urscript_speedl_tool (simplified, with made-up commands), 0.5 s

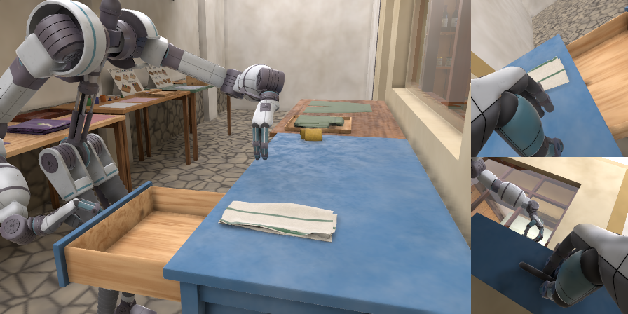R -444 546 1128, 89 46 5, 46 -89 3, 6, tips 23 44 153, 30 77 154, 6 65 153. L 80 337 1227, -1 100 0, 14 0 99, 50, tips 22 -23 153, 30 -93 155, 6 -94 154. Base. Camera 1272, 0 28 96, 100 2 0

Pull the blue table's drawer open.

right: speedl(in_tool([-0.020, 0.052, -0.132, 0.00, 0.00, 0.00]), a=5)
right: rq_move(171)
right: set_thumb([-0.002, -0.033, 0.004])
right: set_index([0.000, 0.019, 0.000])
right: set_middle([0.000, 0.032, 0.002])
left: speedl(in_tool([-0.001, 0.000, 0.000, 0.00, 0.00, 0.00]), a=5)
left: rq_move(148)
left: set_thumb([0.000, 0.000, 0.000])
left: set_index([0.000, 0.000, 0.000])
left: set_middle([0.000, 0.000, 0.000])
set_base([0.000, 0.000, 0.000])
